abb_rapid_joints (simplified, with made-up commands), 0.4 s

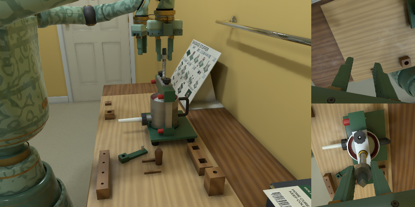R joints 117 -3 -116 53 153 -99 165, 569 -3 301, 0 0 -100, 100 7 0, 27. L joints 88 49 -71 90 130 -128 -125, 524 298 265, 0 0 -100, -52 -85 0, 36. Torso joints 340. Base. Camera 412 -822 485, 14 91 -39, 99 -15 -1
T_ROB_R: MoveAbsJ [116.5,-2.5,-115.8,52.5,152.5,-99.1,164.9], v10, fine, tool0;
T_ROB_R: g_MoveTo 27.3;
T_ROB_L: MoveAbsJ [88.2,48.6,-71.0,90.2,130.1,-128.2,-125.4], v10, fine, tool0;
T_ROB_L: g_MoveTo 35.8;
Set_torso [339.6];
Set_base [0.0,0.0,0.0];

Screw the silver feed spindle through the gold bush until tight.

T_ROB_R: MoveAbsJ [116.3,-2.4,-115.1,52.6,152.1,-99.7,162.4], v10, fine, tool0;
T_ROB_R: g_MoveTo 42.3;
Set_base [-0.1,0.0,0.0];
